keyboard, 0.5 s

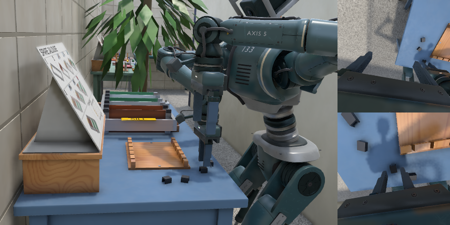R 132 376 992, 0 100 0, -23 0 97, 34. L 92 193 757, 1 100 -1, -16 1 99, 110. Base. Camera 417, 1 22 97, 100 -5 0

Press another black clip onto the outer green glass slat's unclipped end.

R> d1 f25 x34
